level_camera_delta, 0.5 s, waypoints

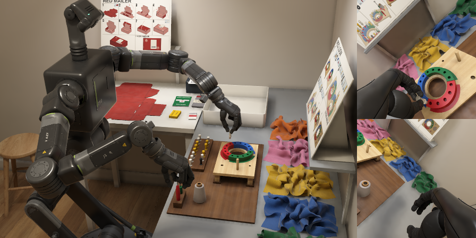R -43 829 1150, 0 100 0, 100 0 -5, 30, tips 15 24 124, 23 69 126, 6 69 125, -10 40 66, -21 39 59. L 174 889 1601, -1 100 0, -93 -1 36, 3, tips 15 -39 124, 23 -56 125, 6 -57 125, -10 -41 57, -22 -41 51. Base. Camera 1039, -2 46 89, 100 5 0

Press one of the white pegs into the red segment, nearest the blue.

R500500500500500500499t500500500m500499500r500500500l499500500 L501509500500500498497t501488496i499506498m500507497r500499499l501501500 B500500500
